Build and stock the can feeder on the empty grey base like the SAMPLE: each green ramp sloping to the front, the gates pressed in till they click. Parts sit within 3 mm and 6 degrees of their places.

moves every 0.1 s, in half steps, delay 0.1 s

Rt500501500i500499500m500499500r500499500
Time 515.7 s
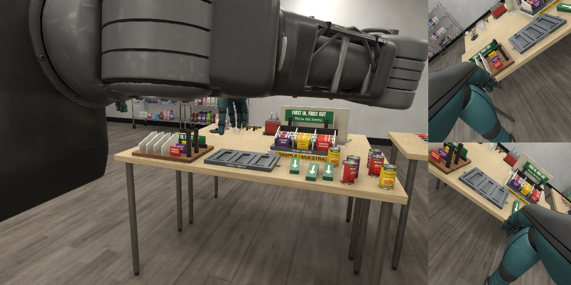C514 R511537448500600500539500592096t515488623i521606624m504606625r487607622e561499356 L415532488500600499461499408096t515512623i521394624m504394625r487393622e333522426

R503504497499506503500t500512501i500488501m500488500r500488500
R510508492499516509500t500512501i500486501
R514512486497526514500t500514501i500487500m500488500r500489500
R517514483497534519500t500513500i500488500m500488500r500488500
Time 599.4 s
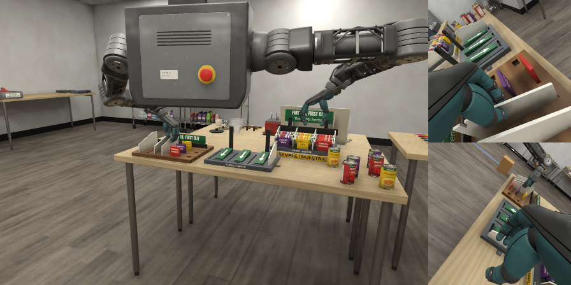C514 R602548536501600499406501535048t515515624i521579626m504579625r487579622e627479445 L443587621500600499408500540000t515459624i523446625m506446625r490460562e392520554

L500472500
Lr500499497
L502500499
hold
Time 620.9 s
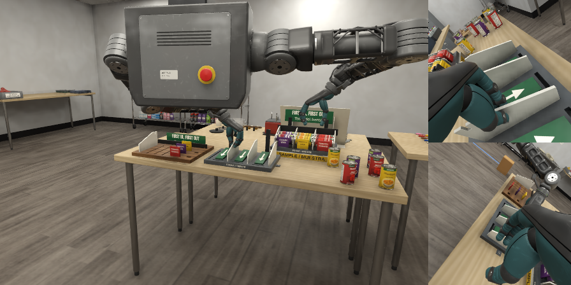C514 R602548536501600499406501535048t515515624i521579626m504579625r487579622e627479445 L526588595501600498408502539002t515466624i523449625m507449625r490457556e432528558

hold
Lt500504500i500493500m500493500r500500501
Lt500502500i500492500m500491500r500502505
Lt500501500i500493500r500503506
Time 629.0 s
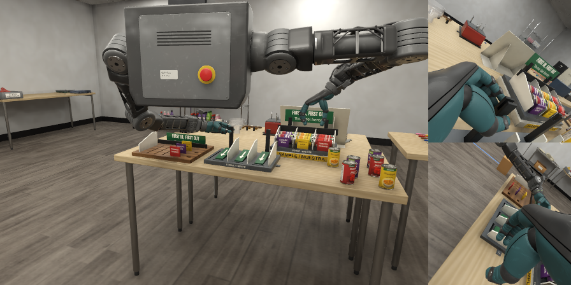C514 R602548536501600499406501535048t515515624i521579626m504579625r487579622e627479445 L523575623587531462460500408023t515471623i523433625m506433625r490460564e423543545

Lr500500501
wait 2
L501462502e475486509
L497428502501500502500t500496500i500503500m500504500
L474426507510506505500t501490498i499505499m500505499r500500499
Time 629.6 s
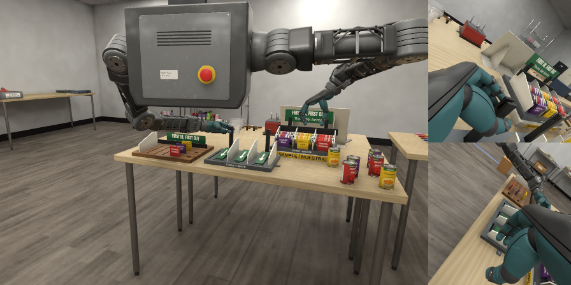C514 R602548536501600499406501535048t515515624i521579626m504579625r487579622e627479445 L523574623587531462460499408027t515474624i524432625m506432625r490460566e422543546

L450458507520514509500t500497500i500503500m500503500r500500501
L436484507527520509500t501489497i499506498m500506498r500500499
L430498509530524510500t499504501i500499500m500499500r500500501
L426506511531524511500t499504501
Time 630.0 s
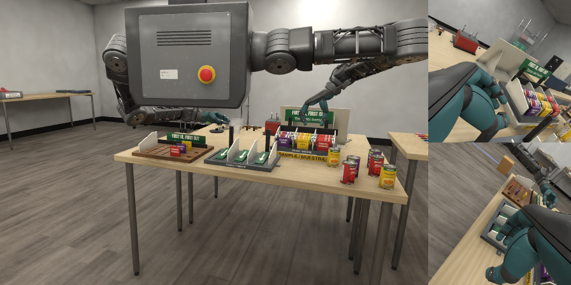C514 R602548536501600499406501535048t515515624i521579626m504579625r487579622e627479445 L515564624583540460453508412015t516467623i523437625m506437625r490460566e413539549

L425506509532524513500m500497501
L425504509532524513500
L425506509532524513500
L425504509532522513500
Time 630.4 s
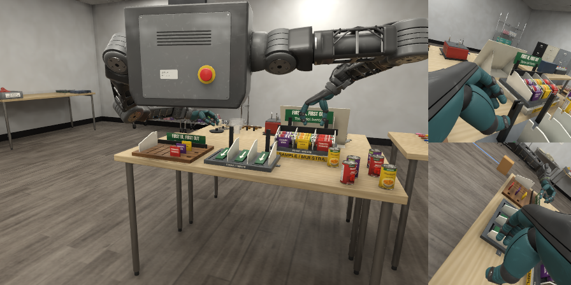C514 R602548536501600499406501535048t515515624i521579626m504579625r487579622e627479445 L498566626570557457437523426020t515471624i523435625m506435625r490460567e408535551

L427506508530522514500e476476510
L426506506530524514500e477474512
L427506508532524513500e479476511
L426508506531524511500
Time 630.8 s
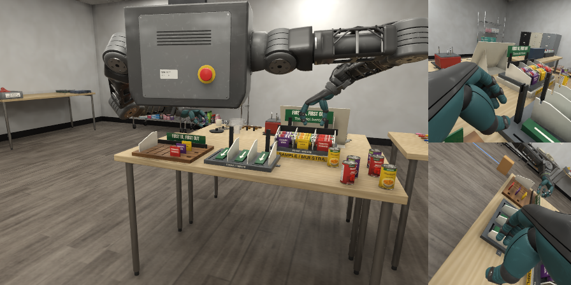C514 R602548536501600499406501535048t515515624i521579626m504579625r487579622e627479445 L484567627559570461425530441020t515471624i523435625m506435625r490460567e404531552

L428506505529524512500
L428506505530524514500
L427506508532522513500
L426506506532522513500
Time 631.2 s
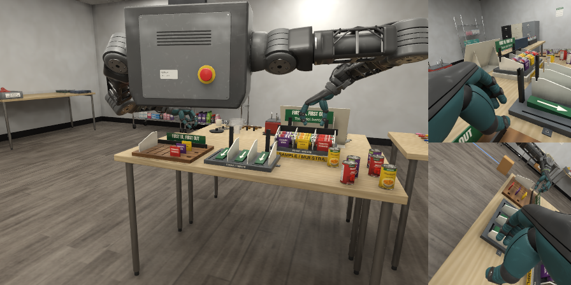C514 R602548536501600499406501535048t515515624i521579626m504579625r487579622e627479445 L469569629547582468414534461020t515471624i523435625m506435625r490460567e400528553

L426506506532524513500
L426506506532524513500
L426508506530524514500
L427508503530522514500
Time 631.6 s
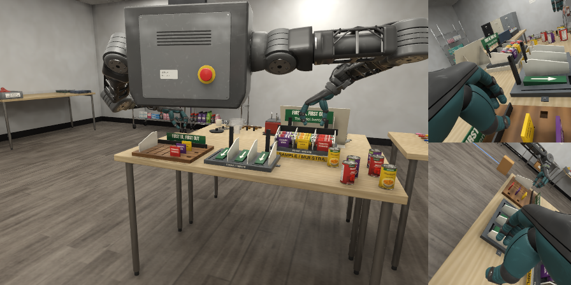C514 R602548536501600499406501535048t515515624i521579626m504579625r487579622e627479445 L454571631535592481407533483020t515471624i523435625m506435625r490460567e396525553

L427508503531522511500e468482494
L427508503531524511500
L425508504532524513500
L426508506532524513500
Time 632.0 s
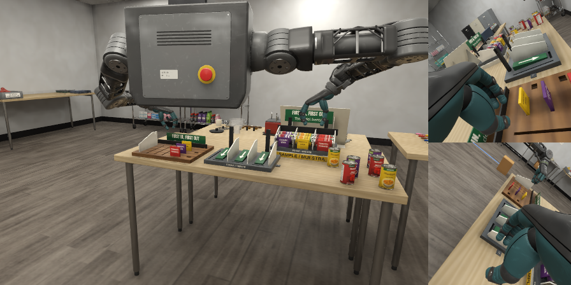C514 R602548536501600499406501535048t515515624i521579626m504579625r487579622e627479445 L439572632526597497404526504020t515471624i523435625m506435625r490460567e390522552

L425510504530522514500
L425510504530522514500
L429510504529522512500
L432510505528520511500
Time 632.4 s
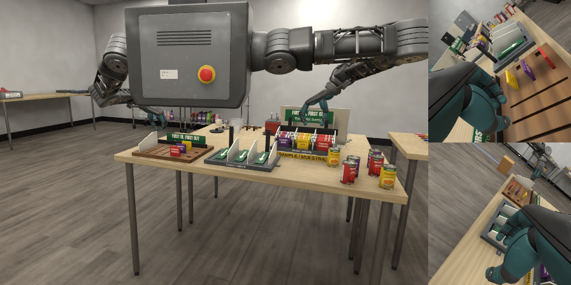C514 R602548536501600499406501535048t515515624i521579626m504579625r487579622e627479445 L424574634518597514404514524020t515471624i523435625m506435625r490460567e385520550

L438514503525518510500
L454522503520514509500
L475528501510508505500
L491522501
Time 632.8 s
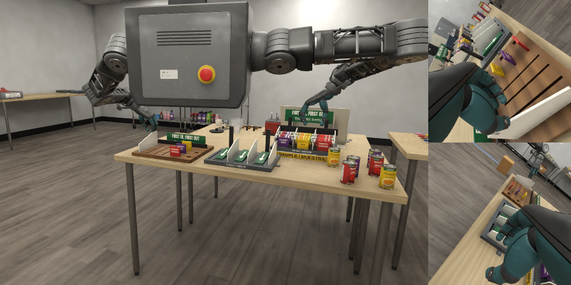C514 R602548536501600499406501535048t515515624i521579626m504579625r487579622e627479445 L411577635514595529407502538020t515471624i523435625m506435625r490460567e380519547

hold
hold
hold
hold
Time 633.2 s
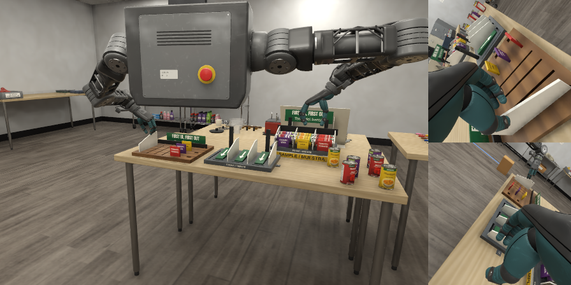C514 R602548536501600499406501535048t515515624i521579626m504579625r487579622e627479445 L410580635514594530408501539020t515471624i523435625m506435625r490460567e381520547

L502518499
L500534500501500502500
L502544499
L502538499
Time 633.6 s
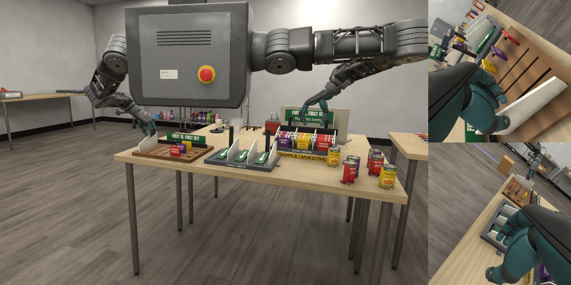C514 R602548536501600499406501535048t515515624i521579626m504579625r487579622e627479445 L410584635513594531408500539020t515471624i523435625m506435625r490460567e382521547

L500524500
hold
L501500502
Lt500495500i500504500m500505500
hold
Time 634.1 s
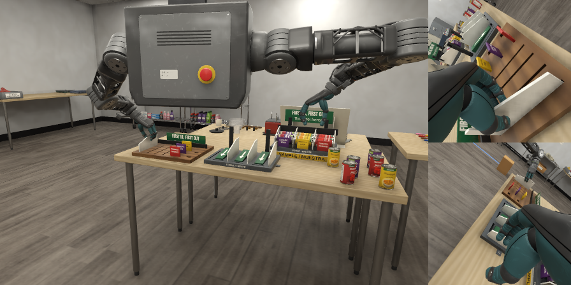C514 R602548536501600499406501535048t515515624i521579626m504579625r487579622e627479445 L410588635513594531408500539020t515471624i523435625m506435625r490460567e384522548

Lt500495500i500504500m500505500
Lt500496500i500504500m500505500
Lt500496500i500504500m500505500
Lt500496500i500504500m500505500
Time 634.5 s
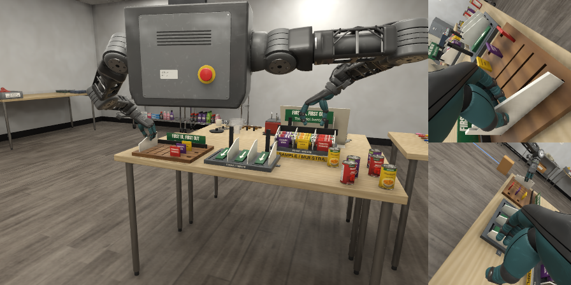C514 R602548536501600499406501535048t515515624i521579626m504579625r487579622e627479445 L410588635513594531408500539009t515465624i523440625m506442625r490460567e384522548

Lt500496500i500504500m500505500
Lt500501500i500504500m500500499
Li500505500m500500499
Lt500497499i500502500m500502499
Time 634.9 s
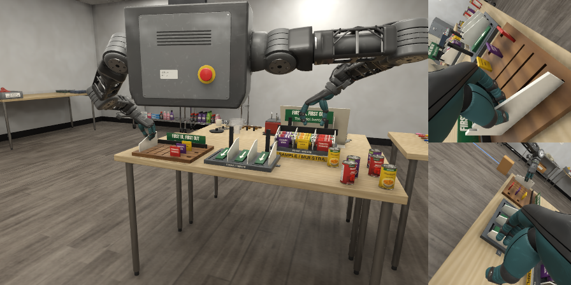C514 R602548536501600499406501535048t515515624i521579626m504579625r487579622e627479445 L410588635513594531408500539003t515463625i524445625m506445626r490460567e384522548

Lt502479493i498506497m499510496r500500498
Lt505463482i496514492m498517491r500500497
L500496500t507455472i495521488m498522486r500500497
L500476500t507457473r500500497
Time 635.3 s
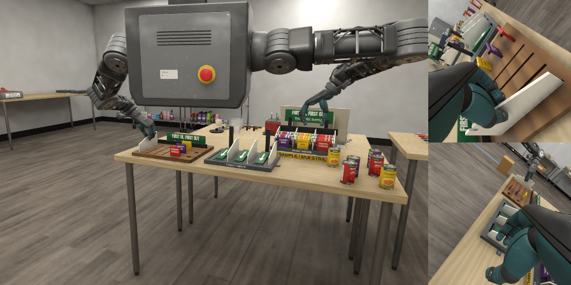C514 R602548536501600499406501535048t515515624i521579626m504579625r487579622e627479445 L410588635513594531408500539000t515460624i522446625m507447625r490460564e384522548

L500456500r500500497
L498462501t507458474r500500497
Lr500500497
hold
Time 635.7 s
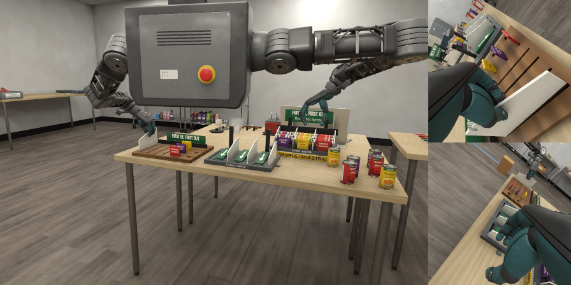C514 R602548536501600499406501535048t515515624i521579626m504579625r487579622e627479445 L410582635513594531408500539000t515460624i523447625m506447625r490460560e382521547

L502500499r500499497
hold
hold
L504464500i495520489r500499499e483484496
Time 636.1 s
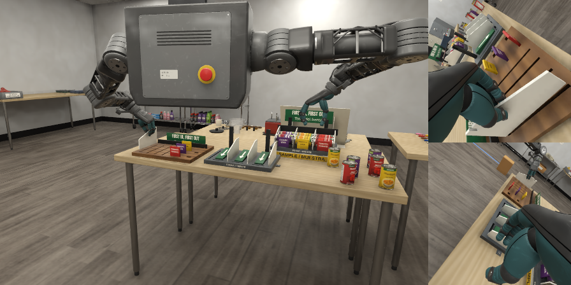C514 R602548536501600499406501535048t515515624i521579626m504579625r487579622e627479445 L410582635513594531408500539000t515460624i523447625m506447625r490459557e382521547

L514430496e471476492
L544426487502502499500e469482484
L580454473r500499499
L609480463501502497500
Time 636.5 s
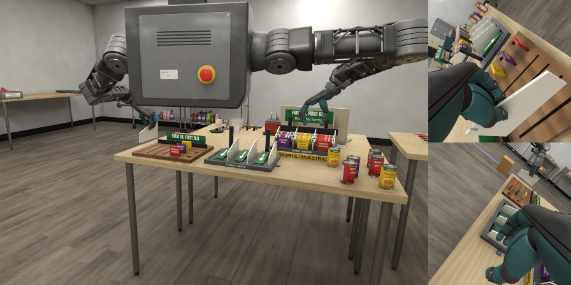C514 R602548536501600499406501535048t515515624i521579626m504579625r487579622e627479445 L413572635513594531408500539000t515460624i524447625m506447625r490458557e377518545

L613490462
L609496463501500497500
L611496463501500497500
L613498462502500496500e513516501
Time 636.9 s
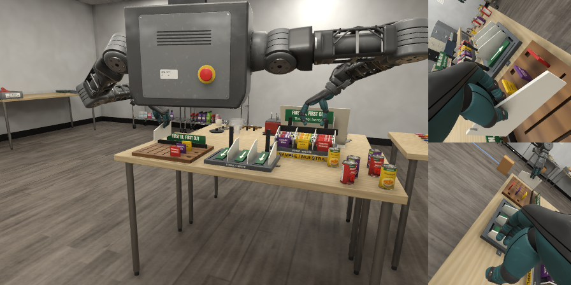C514 R602548536501600499406501535048t515515624i521579626m504579625r487579622e627479445 L435569627514594532408500540000t515460624i524447625m506447625r490457556e376521542

L613498462e518514506
L611498463e522516510
L611496463502502499500e530518514
L613498462502502496500e536520515
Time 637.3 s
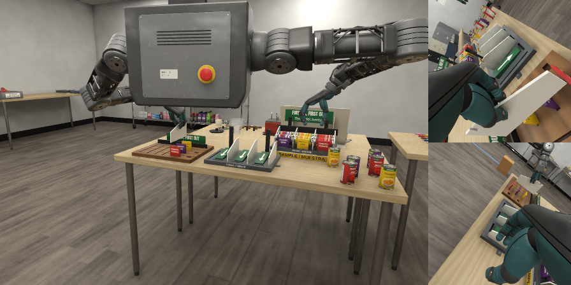C514 R602548536501600499406501535048t515515624i521579626m504579625r487579622e627479445 L457568620515593533408501539000t515460624i524447625m506447625r490457556e380524543

L611496463
L611498463
L611498463502502499500t506459474m498523485
L611502463
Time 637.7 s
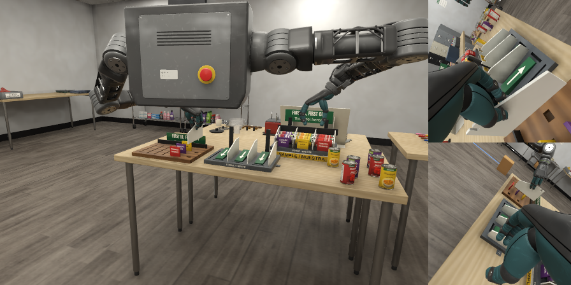C514 R602548536501600499406501535048t515515624i521579626m504579625r487579622e627479445 L480568612517593534408502540000t515460624i524447625m506447625r490457556e388528547

L605514465502502496500
L579542472
L548570482
L518572491
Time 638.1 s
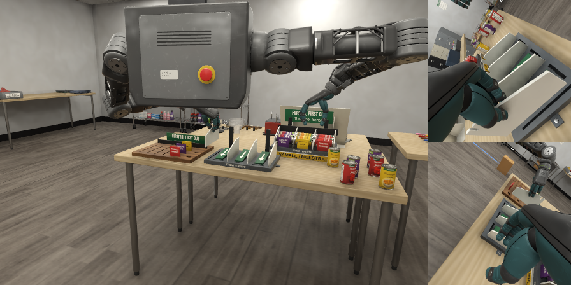C514 R602548536501600499406501535048t515515624i521579626m504579625r487579622e627479445 L501571605519592535409503541000t515460624i524447625m506447625r490457556e399532549

L505556497
L498528501
L498512501
hold
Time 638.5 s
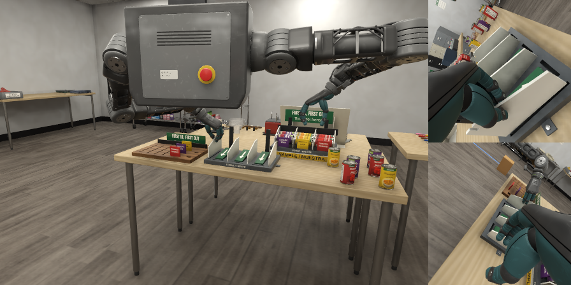C514 R602548536501600499406501535048t515515624i521579626m504579625r487579622e627479445 L503583604519592534409503541000t515460624i524447625m506447625r490457556e402536547

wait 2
L502500499
hold
L503504498
L502508499
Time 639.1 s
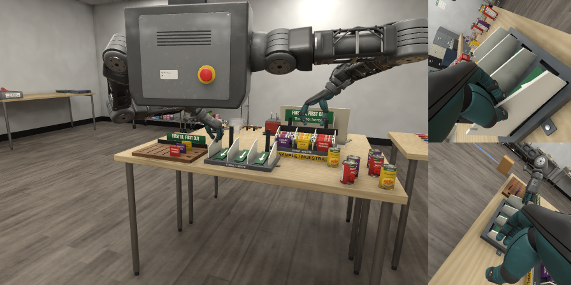C514 R602548536501600499406501535048t515515624i521579626m504579625r487579622e627479445 L503583604519592534409503541000t515460624i524447625m506447625r490457556e402537547

L502512499
L499510498
L498508497
L497508499498500501500
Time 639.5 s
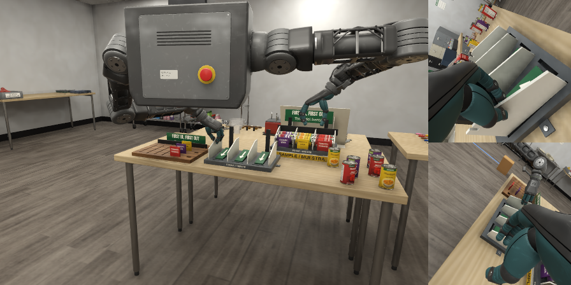C514 R602548536501600499406501535048t515515624i521579626m504579625r487579622e627479445 L503585604519592534409503541000t515460624i524447625m506447625r490457556e402537547

L498510501
L500512504496500500500
L500512504496498500500
L500510504496498500500
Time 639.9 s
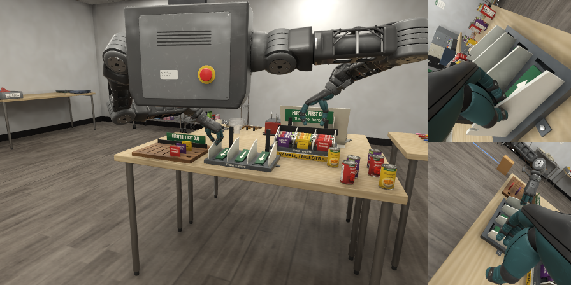C514 R602548536501600499406501535048t515515624i521579626m504579625r487579622e627479445 L503587604518593533409503541000t515460624i524447625m506447625r490457556e403538547

hold
hold
hold
L500504500t502478490i497511495m499513493
Lt501500500i500501500m500501500
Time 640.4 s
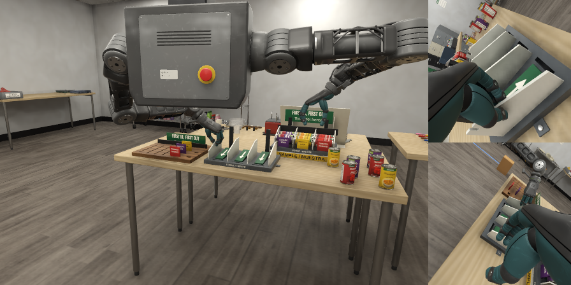C514 R602548536501600499406501535048t515515624i521579626m504579625r487579622e627479445 L503588604518593531409504540000t515460624i524447625m506447625r490457556e404538547

Lt500502500i500498500m500498500
Lt500502500i500496500m498496500
hold
hold
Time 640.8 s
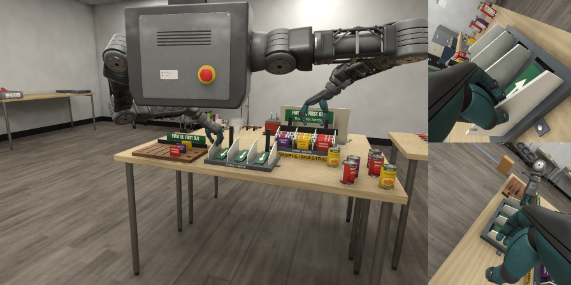C514 R602548536501600499406501535048t515515624i521579626m504579625r487579622e627479445 L503588604518593531409504540004t515463624i524445625m507444625r490457556e404538547

Lm500499500r500501502
Lt500501500m500499500r500501505
Lr500501505
Lr500501506
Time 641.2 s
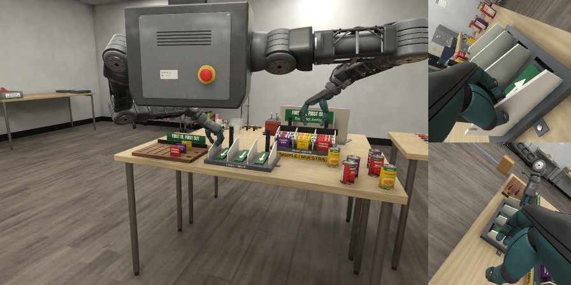C514 R602548536501600499406501535048t515515624i521579626m504579625r487579622e627479445 L503588604518593531409504540007t516464624i524443625m506442625r490458559e404538547

Lt499505500i499494500m500495500r500501505
Lr500501504
Lt500504500
hold
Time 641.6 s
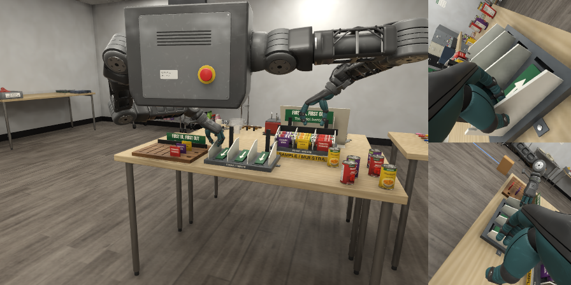C514 R602548536501600499406501535048t515515624i521579626m504579625r487579622e627479445 L503588604518593531409504540016t515468624i524438625m506438625r490459565e404538547

Lm500499500r500500501
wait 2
L500462500
L498430501498498501500t500503500i500498500m500498500
L484428505496486500500e473474510
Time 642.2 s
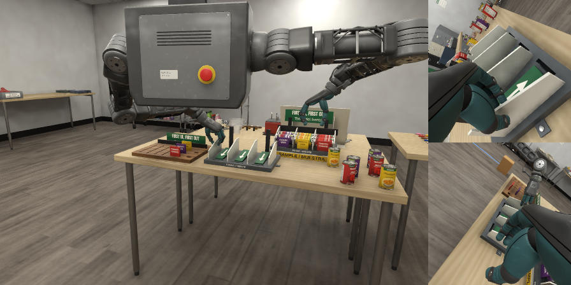C514 R602548535501600499406501535048t515515624i521579626m504579625r487579622e627479445 L503584604518593532409504540018t515469624i524437625m506436625r490460566e404537547

L470462505492472498500t500502500e462486496
L462490503491462496500
L462504503491460496500
L463506504489462497500
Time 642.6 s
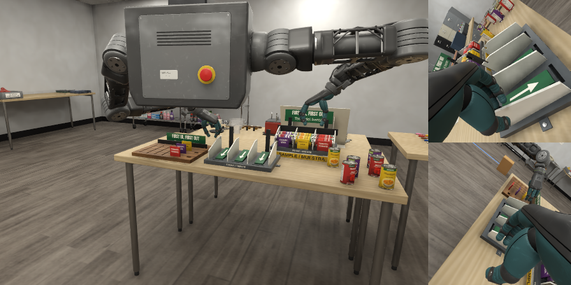C514 R602548536501600499406501535048t515515624i521579626m504579625r487579622e627479445 L497577605513595530403507521022t515472624i524435625m506435625r490460566e397534547

L462506507489462497500
L461508506491462496500
L461510506491460496500
L463508504491462496500
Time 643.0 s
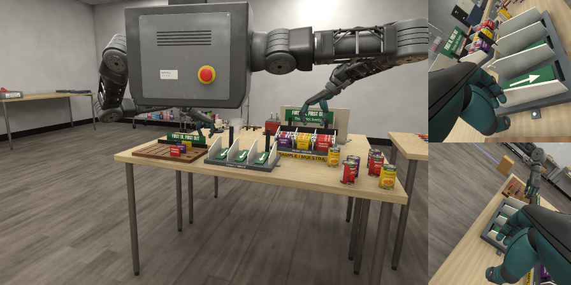C514 R602548536501600499406501535048t515515624i521579626m504579625r487579622e627479445 L489578606507596526401509494022t515472624i524435625m506435625r490460566e391535542

L463508504489462497500
L462506507489462497500
L461508506490460499500
L461508506492460498500
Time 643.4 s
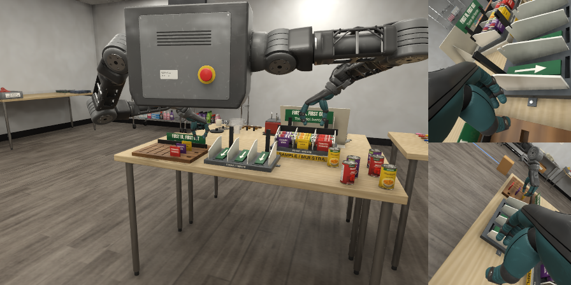C514 R602548536501600499406501535048t515515624i521579626m504579625r487579622e627479445 L482580607503598520406510467022t515472624i524435625m506435625r490460566e386536538

L461508506492462498500
L461508506491462496500
L461508506489462497500
L461508506489460497500
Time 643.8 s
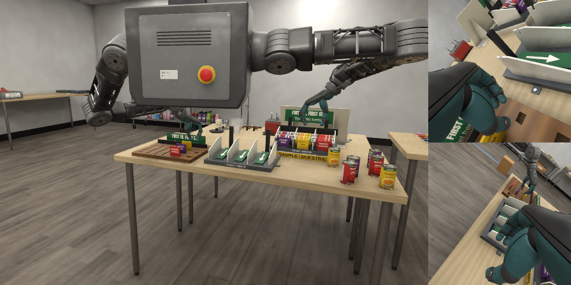C514 R602548536501600499406501535048t515515624i521579626m504579625r487579622e627479445 L474582608500599514418508443022t515472624i524435625m506435625r490460566e383537533

L461508506489460497500
L461508506491462496500
L462508507492462498500
L462508507492464498500
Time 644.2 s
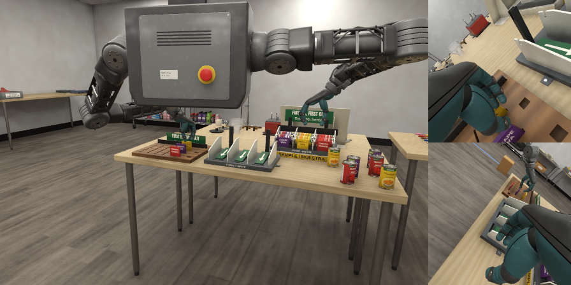C514 R602548536501600499406501535048t515515624i521579626m504579625r487579622e627479445 L466583609500600506437505423022t515472624i524435625m506435625r490460566e381539530

L465506505492464498500
L467506504492468498500
L473506503493474500500
L483504503496484500500
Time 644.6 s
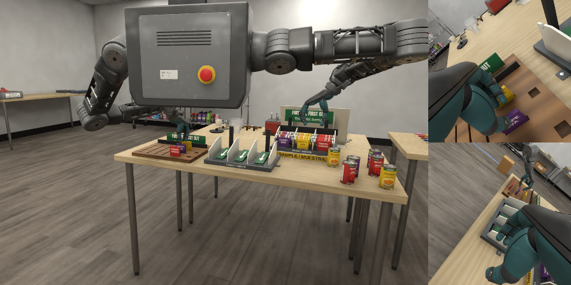C514 R602548536501600499406501535048t515515624i521579626m504579625r487579622e627479445 L458585610500600500459500409022t515472624i524435625m506435625r490460566e381541527

hold
L500500500500500500500
hold
hold
L500518500
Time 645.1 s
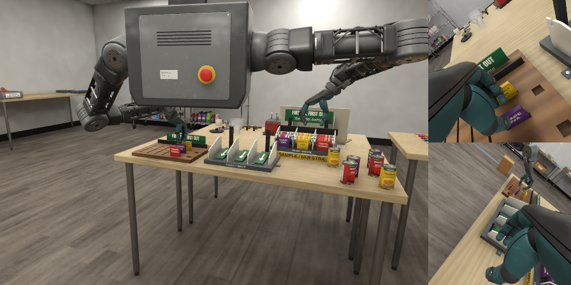C514 R602548536501600499406501535048t515515624i521579626m504579625r487579622e627479445 L457585610500600499461499408022t515472624i524435625m506435625r490460566e381541526

L500536500
L501546497
L502540499
L500526500
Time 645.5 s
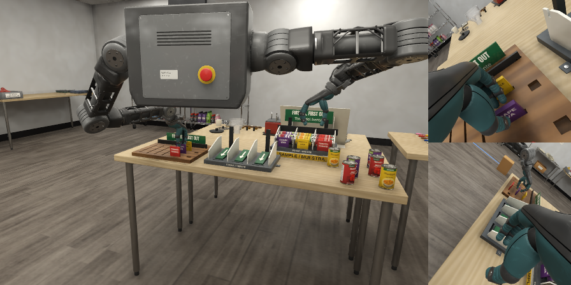C514 R602548536501600499406501535048t515515624i521579626m504579625r487579622e627479445 L458592610500600499461499408022t515472624i524435625m506435625r490460566e382543525

hold
hold
Lt500495500i500503500m500504500
hold
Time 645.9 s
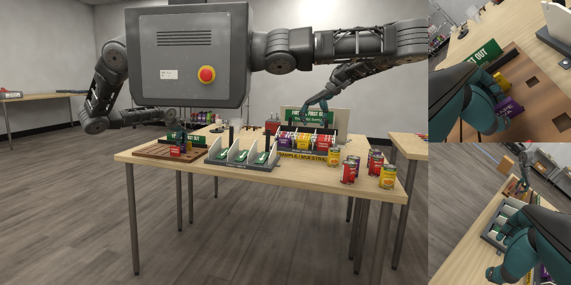C514 R602548536501600499406501535048t515515624i521579626m504579625r487579622e627479445 L458594610500600499461499408022t515472624i524435625m506435625r490460566e382543525

Lm500505500
Lt500496500i500503500m500505500
Lm500505500
Lt500497500i500503500m500505500
